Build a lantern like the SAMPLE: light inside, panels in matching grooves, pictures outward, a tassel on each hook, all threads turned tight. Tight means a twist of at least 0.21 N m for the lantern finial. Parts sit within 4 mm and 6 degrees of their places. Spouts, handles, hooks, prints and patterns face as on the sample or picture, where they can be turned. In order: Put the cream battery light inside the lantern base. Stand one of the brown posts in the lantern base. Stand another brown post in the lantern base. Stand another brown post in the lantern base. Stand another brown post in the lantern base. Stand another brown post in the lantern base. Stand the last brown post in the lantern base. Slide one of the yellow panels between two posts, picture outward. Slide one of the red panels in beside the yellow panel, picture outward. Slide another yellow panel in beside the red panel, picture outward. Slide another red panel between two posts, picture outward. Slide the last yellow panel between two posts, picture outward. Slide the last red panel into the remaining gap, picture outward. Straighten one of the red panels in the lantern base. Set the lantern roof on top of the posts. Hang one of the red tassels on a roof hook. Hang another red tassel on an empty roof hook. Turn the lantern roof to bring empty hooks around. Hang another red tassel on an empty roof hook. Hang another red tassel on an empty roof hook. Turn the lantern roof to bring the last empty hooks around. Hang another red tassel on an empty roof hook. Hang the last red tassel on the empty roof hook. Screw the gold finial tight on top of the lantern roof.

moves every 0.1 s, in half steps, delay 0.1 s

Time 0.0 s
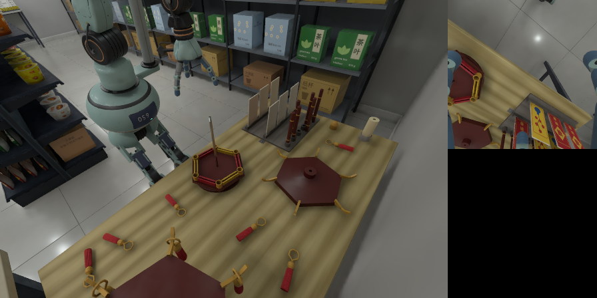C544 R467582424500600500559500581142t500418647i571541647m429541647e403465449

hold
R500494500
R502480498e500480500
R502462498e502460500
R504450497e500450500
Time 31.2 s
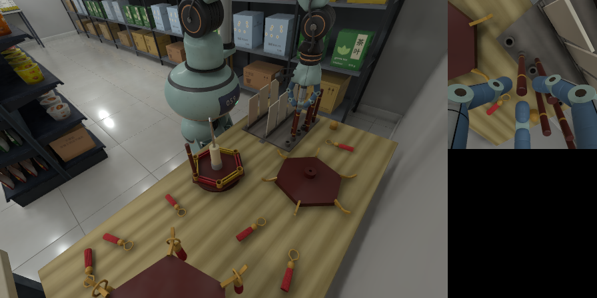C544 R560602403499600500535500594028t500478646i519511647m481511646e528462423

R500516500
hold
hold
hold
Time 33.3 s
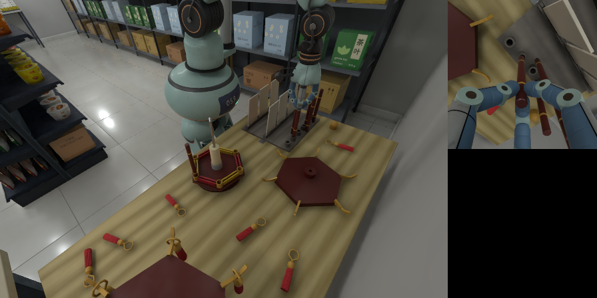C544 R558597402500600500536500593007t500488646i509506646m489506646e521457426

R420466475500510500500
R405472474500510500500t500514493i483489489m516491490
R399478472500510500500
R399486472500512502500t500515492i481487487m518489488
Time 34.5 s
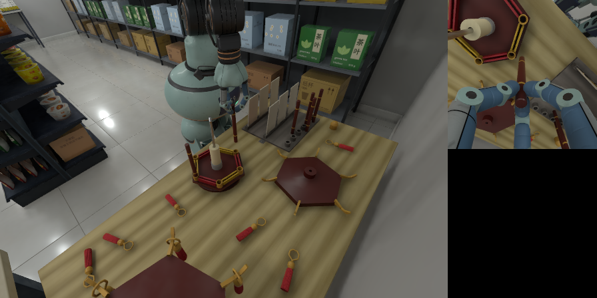C544 R495589384501600501556499583007t500488646i509505646m490506645e489448423

R399502470498510502500
R401502470500510502500
R409502473500510502500
R428506478
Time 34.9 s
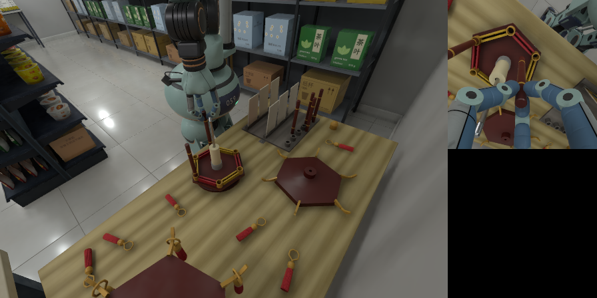C544 R474589378501600500563499578007t500488646i509505646m490506645e480450418

R453514485498504502500
R476514491t500516491i481487487m518489488
R492508497500502502500t500514492i484489489m516491490
R500502500t500513493i485490490m514491491
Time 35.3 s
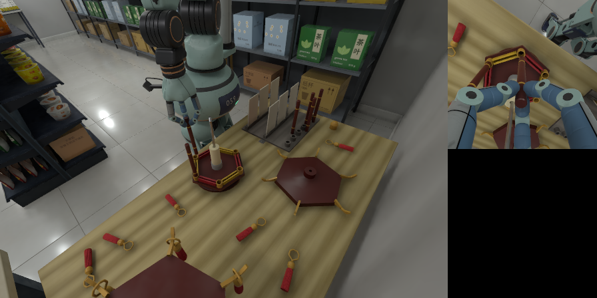C544 R465591376501600500565500576007t500488646i509505646m490506645e477451415

hold
Ri485489490
R500502498500500502500
R500504498501500506500
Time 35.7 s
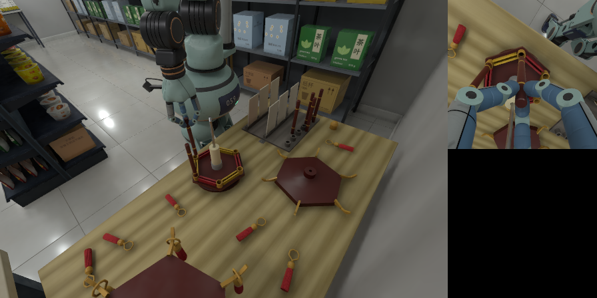C544 R465591376500600500565500576007t500487646i509505646m489506646e477451414

R500506498
R500508500500500502500
R500508500
R500508500
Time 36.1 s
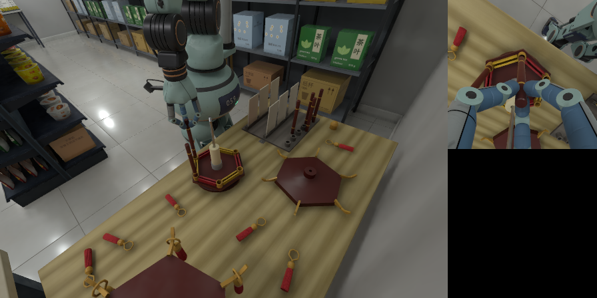C544 R465593376497600501565501576007t500487646i509505646m490506645e478452412

R500510500
R500510500
R500506500
hold
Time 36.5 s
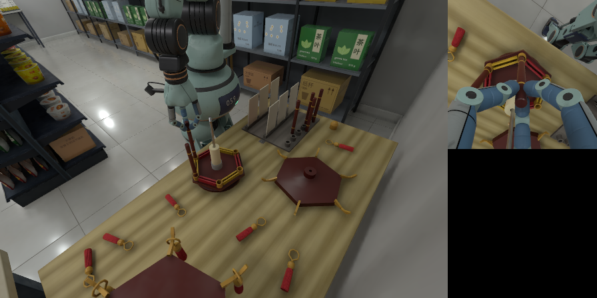C544 R465595376498600501565501576007t500487646i509505646m490506645e478453410

hold
R500514500
R500526500
R500532500t500515492i483488488m516490490
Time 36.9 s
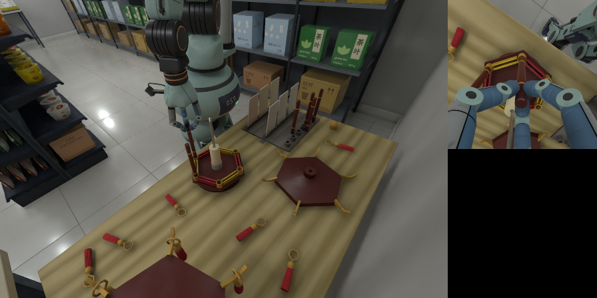C544 R465596375497600500565501576007t500487646i509505646m490506645e477454409

R498534502t500516491i479488485m519489487
R500528502t500518490i477487483m521488485
R500518502
R500508502
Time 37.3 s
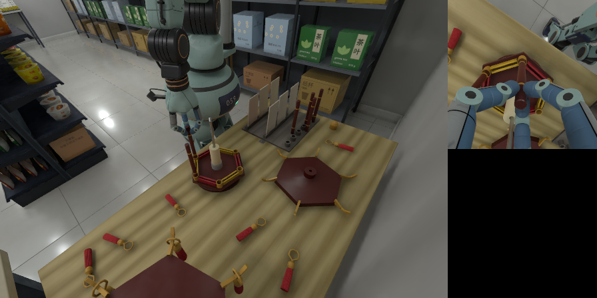C544 R465599375497600500565501576007t500488646i508505646m490506645e477456406

R500502500
R502502500
hold
R500502500
hold
Rt500514493i482490488m517490490
Rt500505498i494496497m506497497
Rt500499500i501500500m499500500
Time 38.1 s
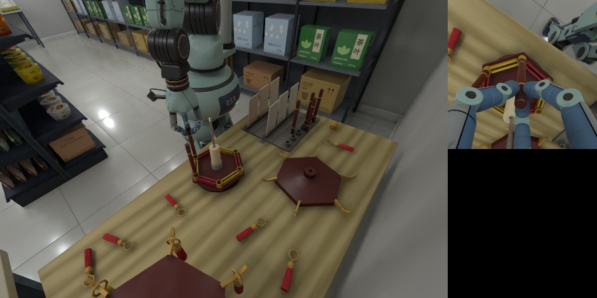C544 R465599375497600500565501576008t500487646i509505646m489506645e477456406

Rt500497500i503501500m498501500
Rt500495500i504502500m496502500
Rt500492500i510505500m492504500
Ri509505500m492505501
Ri506504500m496503501
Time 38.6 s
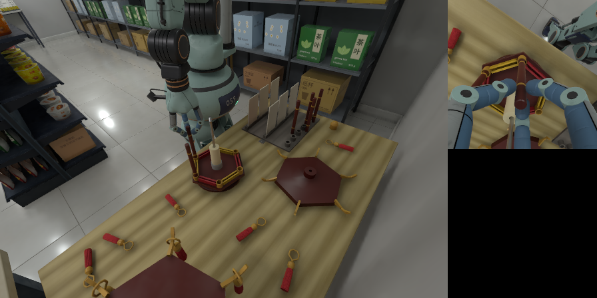C544 R465599376498600501565501576021t500480646i515508646m484509645e477456406

R500496500
R502474498
R505450491496500501500
R514432470488500502500
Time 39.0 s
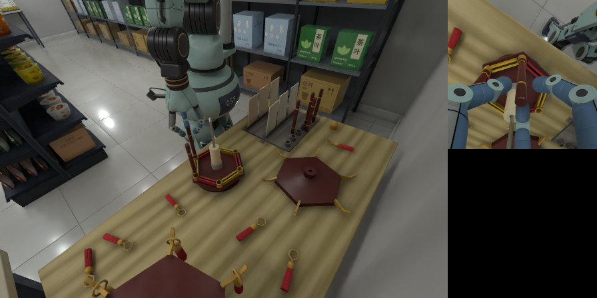C544 R465595375497600500565502576028t500478646i519511646m481511646e478453411

R525424448480502503500
R539422436476502502500
R553428438475502498500
R568448454481502495500
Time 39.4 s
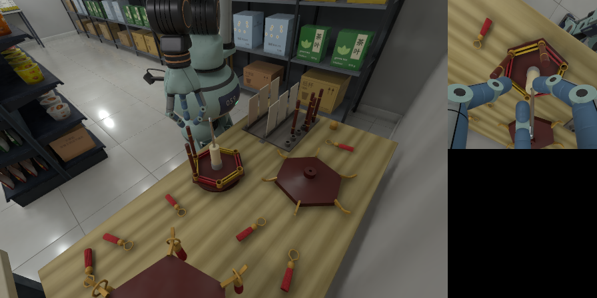C544 R471579363496599485566514574028t500478646i519511646m481511646e483447426

R579474474489502494500
R594500492499504492500
R606518509505504493500
R608524520509504493500
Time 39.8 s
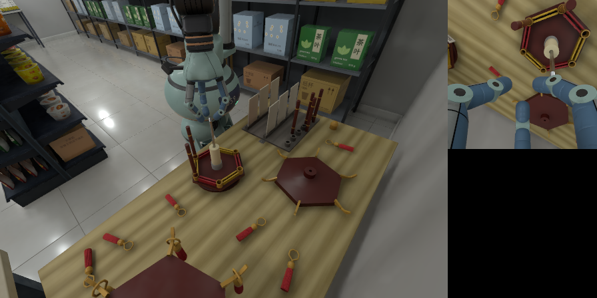C544 R490575359499598480569515571028t500478646i519511646m481511646e488447427

R612526530509504493500
R609526539509504493500
R606526545509504495500
R603526552509504495500
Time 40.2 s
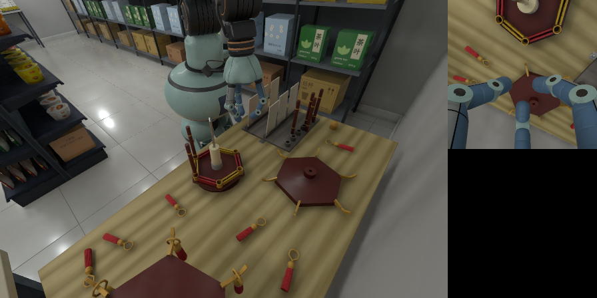C544 R514580366503599486571508570028t500478646i519511646m481511646e496449424

R600526558510504497500
R594524565510504499500
R591524571510504499500
R586524578510504499500
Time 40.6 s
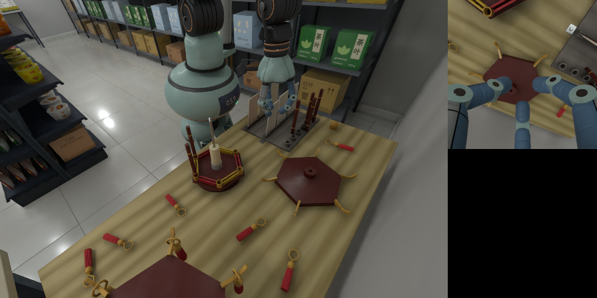C544 R536585379503600492574503568028t500478646i519511646m481511646e506452424

R579524581508504499500
R574524588508504501500
R566522591508504503500
R558520589507504503500
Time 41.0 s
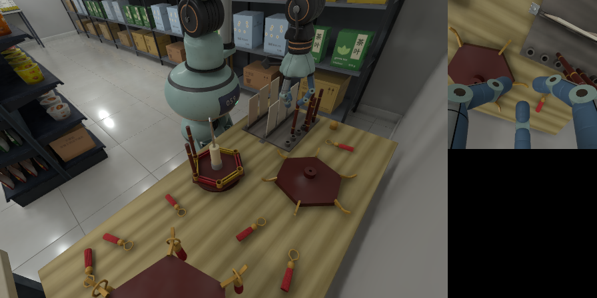C544 R553590397502600497576501565028t500478646i519511646m481511646e516454428

R546518580506504501500
R529518556
R515518534
R506512513502500502500
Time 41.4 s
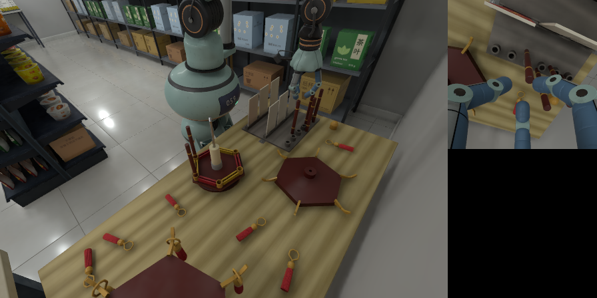C544 R562594412501600499577500564028t500478646i519511646m481511646e522456431

hold
hold
hold
R500512500
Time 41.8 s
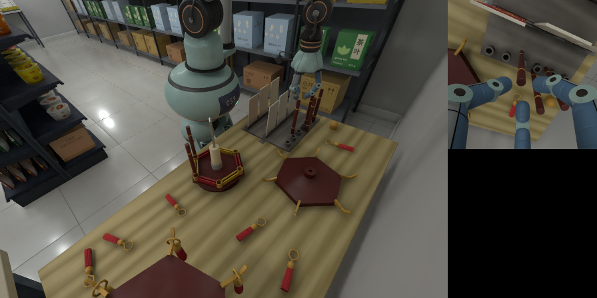C544 R562595413500600500577500564028t500478646i519511646m481511646e523457431

R500526500500500498500
R500534500
R500534498
R500532500
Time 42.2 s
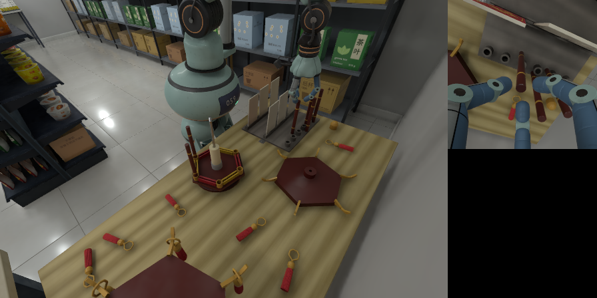C544 R562601413500600500577500564028t500478646i519511646m481511646e528460429

R500526500
R500514500
hold
hold
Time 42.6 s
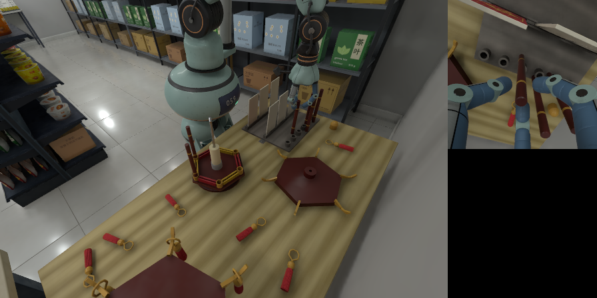C544 R562605413501600500577500564028t500478646i519511646m481511646e530463427

Rt500504500i497498500m504497500
hold
hold
Rt500504500i497498500m504498500
Rt500504500i497498500m504498500
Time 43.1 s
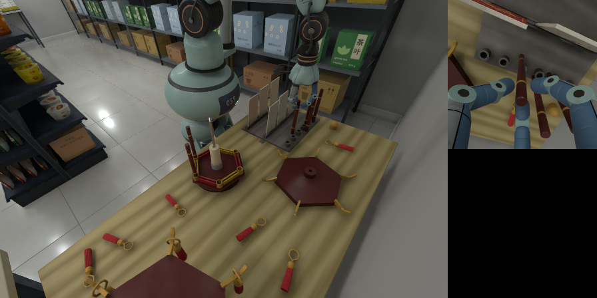C544 R562605413501600500577500564021t500482646i516510646m485509646e530463428

Ri497498500m504498500
Rt500504500i496498500m504497500
Rt500504500i496498500m504497500
Ri496498500m504497500
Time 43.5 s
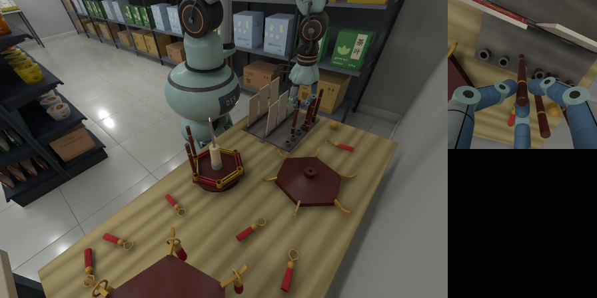C544 R562605413501600500577500564012t500486646i513507646m489507647e530463428

Rt500499500i500499500m501499499
Rt500507497i491495495m510494494
Rt500514492i483490488m518489487
R500498500t500520489i477487484m523487483
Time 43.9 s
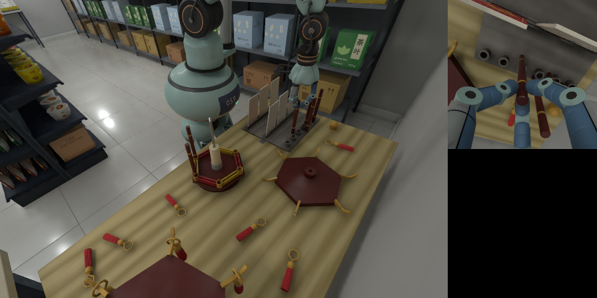C544 R562605413501600500577500564008t500487646i511506646m491505646e530463428

R500476500
R495454497t500513494i485491491m516490490
R479446483t500512494m515490490
R461452467
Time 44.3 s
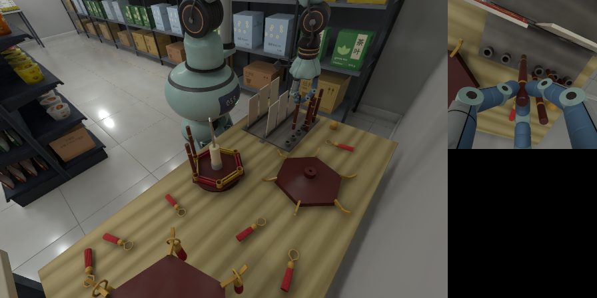C544 R560597411501600500577500564008t500488646i511506646m491506646e523457430

R444460450
R432470437t500514493i484491490m517490489
R423478432t500515491i482489488m519488487
R421482431t500517490i480488486m521487485
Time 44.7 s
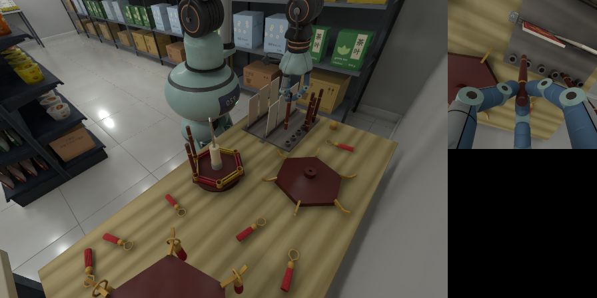C544 R548590400501600500577499564008t500488646i511506646m491506646e514453428

R421488429t500518489i479488485m522486484
R420496427
R421500431m521486484
R421502429
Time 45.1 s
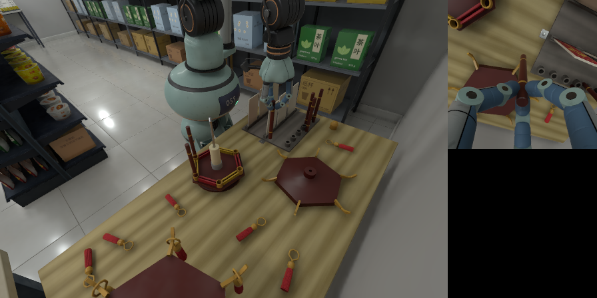C544 R528588383501600501577499564007t500488646i510506645m491506646e503452422

R421502429
R420502427
R421502429
R421502429
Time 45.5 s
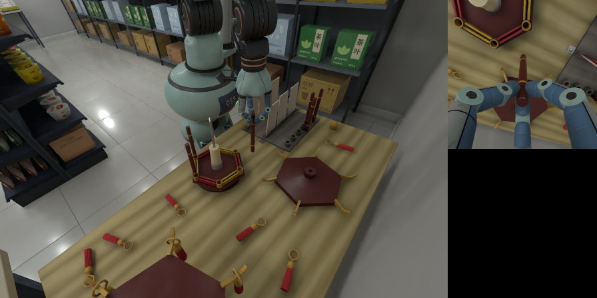C544 R511588368501600501577499564007t500488646i510506645m491506646e497453414

R421502429
R421502429
R427502432
R435502441
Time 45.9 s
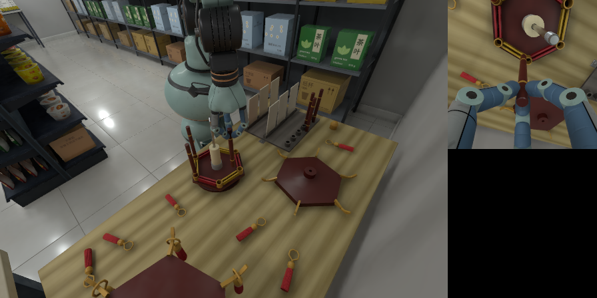C544 R494588352501600501577499564007t500488646i510506645m491506646e490457405

R454508460
R474514477t500515492i482489488m518487487
R490510489t500513493i484490490m516489489
R497504496500500500500t500512493i486491491m515489490
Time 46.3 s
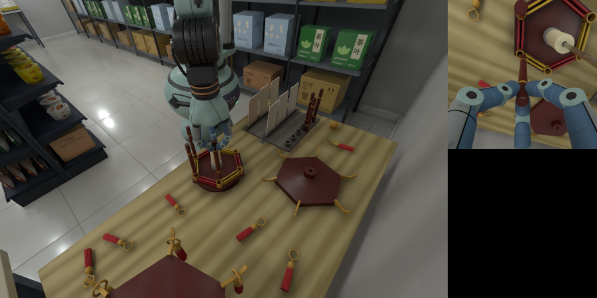C544 R487590346501600500577499564007t500488646i510506645m491505646e487460400

hold
hold
R500504498496500503500
R500506498494500503500
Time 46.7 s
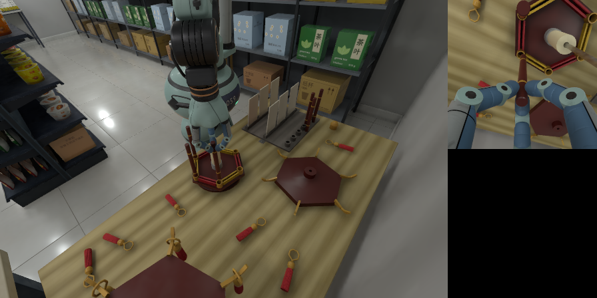C544 R487591346500600499577500564008t500487646i511506645m491505646e487460400

R500508498496500503500
R500510500
R500512500
R500510500
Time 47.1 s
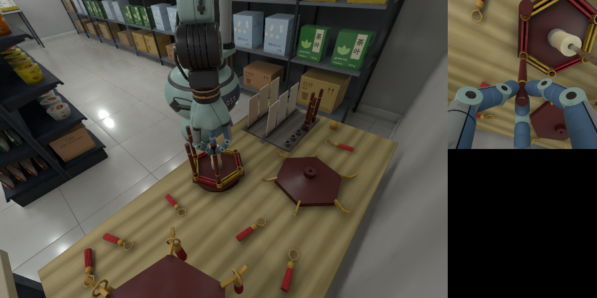C544 R487593346499600498577502564008t500487646i511506645m491505646e488460400

R500508500
R500508500
hold
R500502500
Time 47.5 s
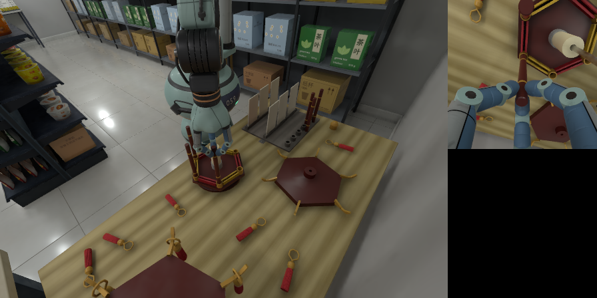C544 R487594346499600498577502564008t500487646i511506645m491505646e488461398

Rt500513493m514490490
hold
R500504500t500516491i483489488m518488487
R500514500t500513493i486491491m514490490
R500524500t500515492i484490490m516489489
R500532500t500517490i482489488m518487487
R500536500t500518489i480488486m520486485
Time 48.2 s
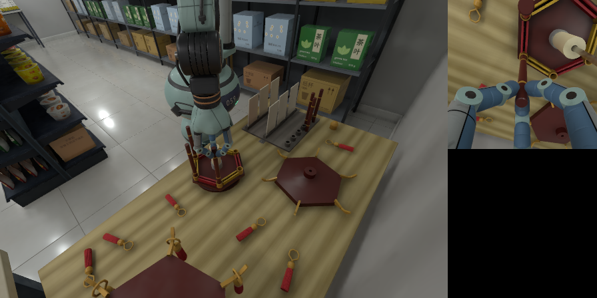C544 R487596346499600497577502564007t500488645i510506645m491505645e488463396

Rt500517490i479488485m522487484
Ri479488486
R500512500
R500506500
R500506500
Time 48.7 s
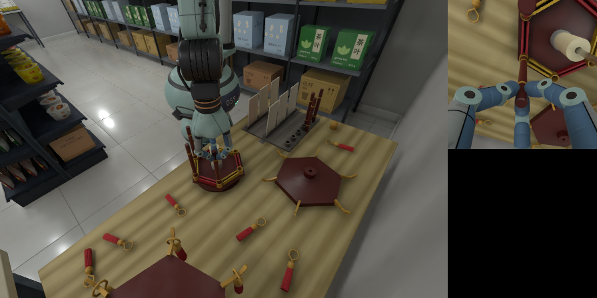C544 R487598346499600498577502564007t500487645i510506645m491505645e488464395

R500506500
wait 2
R500518500t500523487i473485479m527484478
R500528500t500524486i472484478m529484477
R500528502500500502500i472484478m529484477
R502520502m529483476
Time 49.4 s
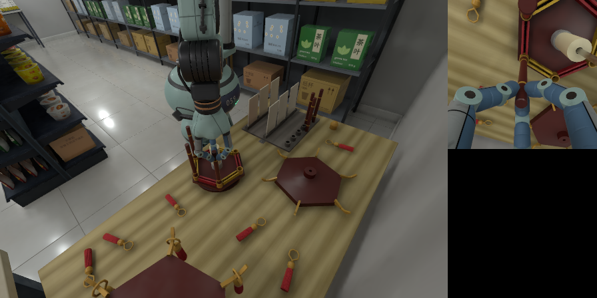C544 R487599345499600497577503564006t500488645i510506644m492505645e488464395

R500512502
R500504500
R500502500
hold
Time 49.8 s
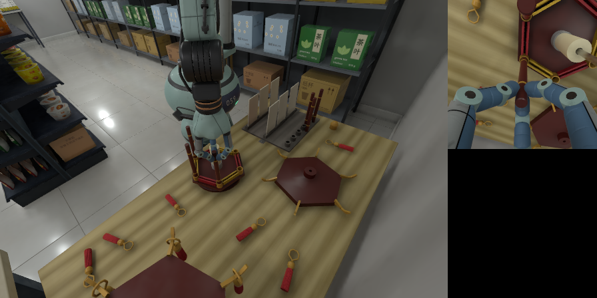C544 R487599346498600497577503564006t500488645i510506645m492505645e488464395

hold
Rt500513494i484491491m516491490
Rt500500499i499500500m501500500
Rt500498500i502501500m498501500
Rt500496500i503502500m497502500
Rt500493500i506504500m492504500
Rt500492501i508505501m491505501
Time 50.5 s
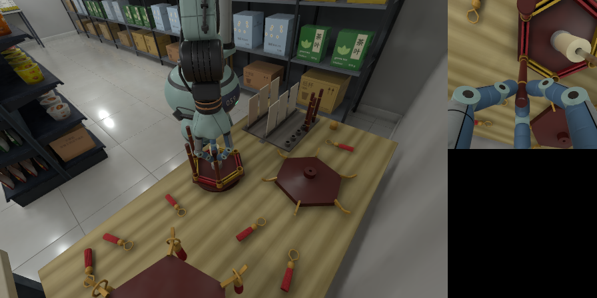C544 R487599346498600498577503564013t500484646i512507645m489506645e488464395

Rt500495501i506503501
Rm496502501
R500486500
R500462500
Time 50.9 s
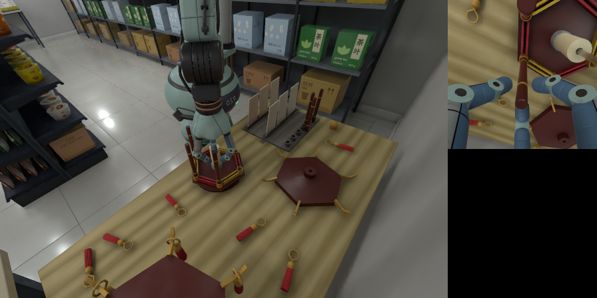C544 R487599346498600498577503564028t500478647i519511646m481511646e488463396

R502442502
R503434504500498500500
R514446512500494500500
R534472525502492500500
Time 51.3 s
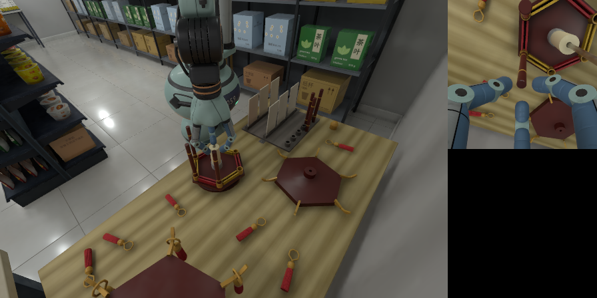C544 R488587346498600497576503564028t500478647i519511646m481511647e488457405

R554494540502490500500
R573504554502486500500
R582508563502484500500
R585510566502484498500
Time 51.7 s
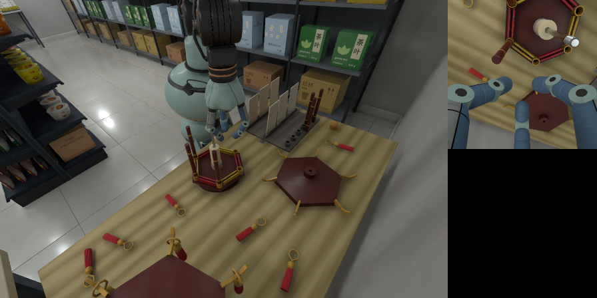C544 R501585356498600498570503571028t500478647i519511646m481511647e494454411

R585508566502484498500
R582508565500484498500
R584510564502484498500
R584510564502484498500
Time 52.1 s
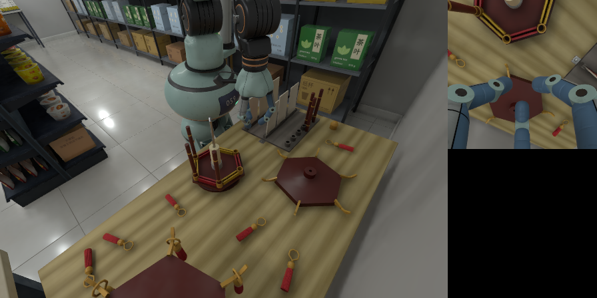C544 R519587371499600498561502579028t500478647i519511646m481511647e501453418

R584510564502484500500
R584510564502484500500
R584510564502484498500
R584508564502484498500
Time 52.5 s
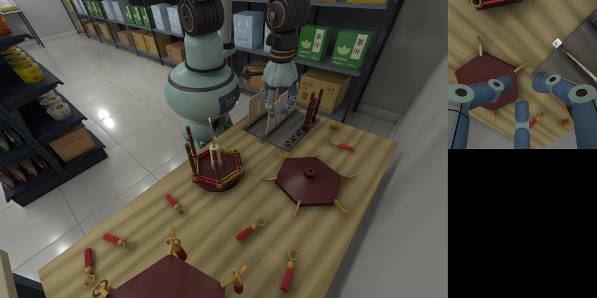C544 R538589385499600498551502586028t500478647i519511646m481511647e510454423

R584508564502484498500
R584510564502484498500
R584510564504484497500
R584510564504484499500
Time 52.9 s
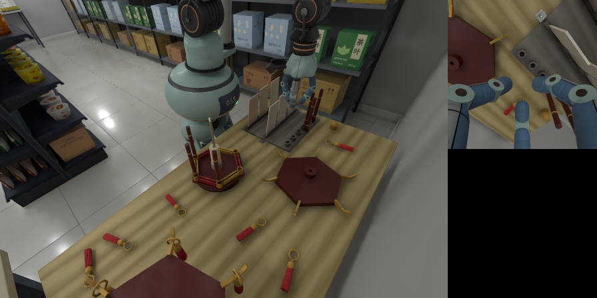C544 R556591399500600499540501592028t500478647i519511646m481511647e519456427

R582508561502486500500
R579508557502486498500
R561510546502488498500
R541514530502492498500
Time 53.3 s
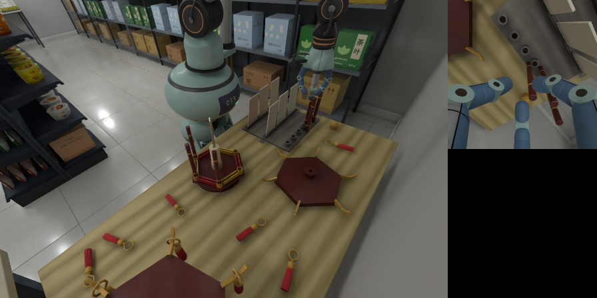C544 R574593412500600500529501596028t500478647i519511646m481511647e528460432

R520512515
R507506505
hold
R500500500500500500500
